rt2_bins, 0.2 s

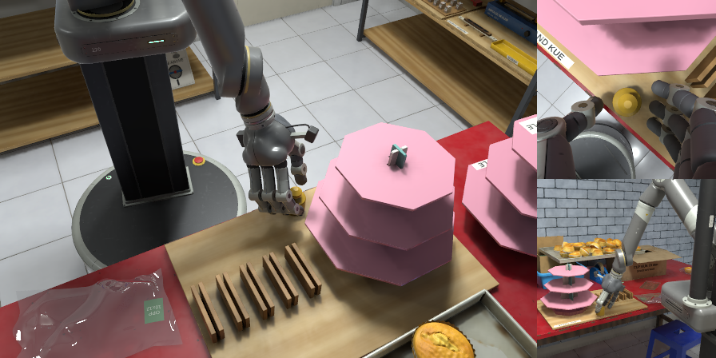R 500 301 62, 25 30 -92, 78 -63 1, 65, tips 0 -45 176, 30 43 179, 0 43 178, -30 43 178. Camera 1103 87 789, -65 18 -74, 26 97 0

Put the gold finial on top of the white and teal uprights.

0 130 130 121 128 128 128 145 128 128 128 128 128 128 128 128 128 128 128 128
